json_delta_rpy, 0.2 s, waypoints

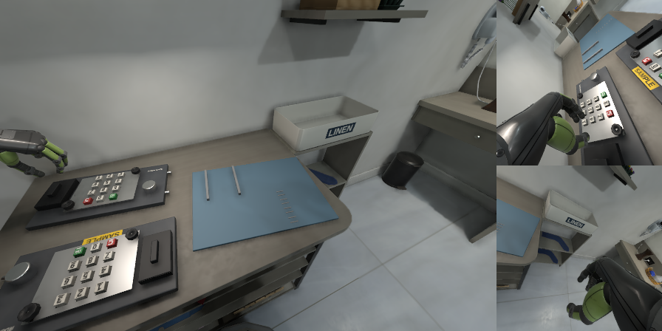R 350 -383 236, -1 0 -100, 100 0 -1, 28, tips 15 17 124, 15 77 125, 6 43 74, -10 40 66, -21 39 60. L 361 603 145, 12 8 -99, -66 75 -2, 26, tips 15 -27 124, 23 -67 125, 6 -67 125, -10 -40 66, -22 -40 59. Base. Head 10 41. Camera 103 16 471, 75 13 -65, 18 -98 0

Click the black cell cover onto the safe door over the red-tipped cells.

{"right": {"position": {"x": -0.1, "y": -0.4, "z": -0.1}, "grip": 0.30, "thumb": {"thumb_x": 0.1, "thumb_y": -0.1, "thumb_z": 0.5}, "middle": {"middle_x": 0.0, "middle_y": 0.0, "middle_z": 0.3}, "ring": {"ring_x": 0.0, "ring_y": 0.0, "ring_z": 0.1}, "little": {"little_x": -0.2, "little_y": 0.0, "little_z": 0.3}}, "left": {"position": {"x": -1.6, "y": -46.7, "z": -0.7}, "rotation": {"roll": -2.1, "pitch": 0.8, "yaw": 10.0}, "thumb": {"thumb_x": 0.2, "thumb_y": 0.5, "thumb_z": 0.0}, "index": {"index_x": 0.0, "index_y": 0.1, "index_z": 0.0}, "middle": {"middle_x": 0.0, "middle_y": 0.2, "middle_z": -0.1}, "ring": {"ring_x": -0.1, "ring_y": -0.2, "ring_z": -0.4}, "little": {"little_x": 0.2, "little_y": 0.0, "little_z": 0.0}}}
